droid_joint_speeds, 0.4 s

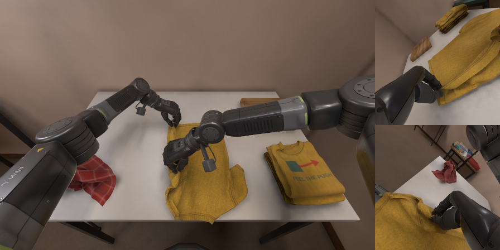R joints 100 24 -115 105 102 -31 -20, 386 38 843, 0 0 -100, -4 100 0, 0, tips 15 38 125, 22 50 126, 5 49 125, -13 47 122, -28 49 109. L joints 78 13 -77 34 116 -68 -78, 624 65 819, 0 -11 -99, -6 99 -11, 0, tips 15 -39 125, 21 -54 126, 6 -52 127, -13 -47 122, -28 -49 109. Torso joints 257. Base. Head 0 42. Camera 113 0 1347, 69 0 -72, 0 -100 0

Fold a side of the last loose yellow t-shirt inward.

[-0.22, 0.22, 0.10, 0.00, 0.14, -0.04, -0.50, 1.00, 0.000, 0.000, 0.000, 0.000, 0.000, 0.000, 0.000, 0.000, 0.000, 0.000, 0.000, 0.000, 0.000, 0.000, 0.000, -0.04, -0.07, 0.05, -0.12, 0.03, -0.01, -0.09, 1.00, 0.000, 0.000, 0.000, 0.000, 0.000, 0.000, 0.000, 0.000, 0.000, 0.000, 0.000, 0.000, 0.000, 0.000, 0.000, 0.000, 0.000, 0.000, 0.000, 0.00, 0.00]
